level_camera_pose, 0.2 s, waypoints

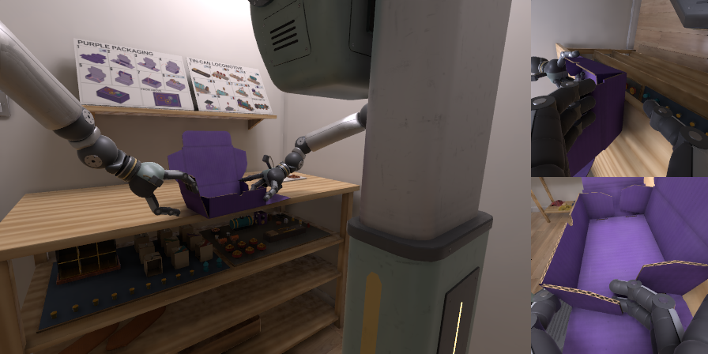R -45 229 914, -70 45 -55, -62 -1 78, 56, tips 0 -78 137, 23 108 124, 0 -4 137, -23 -7 134. L -229 191 695, 63 60 50, -47 80 -38, 58, tips 0 39 145, 23 -37 147, 0 -37 147, -23 -38 147. Base. Camera 1059, 0 18 98, 100 -1 0
R489557478430545445438499578056t500500500i500500500m500500500r500500500 L443548424563560550453580462058t500500500i500500500m500500500r500500500 B500500500

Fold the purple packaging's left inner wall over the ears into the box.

R489560477430546445438500578036t500530506i500488511r500505505 L443548424563560550453580462059i500499500m500499500r500498500
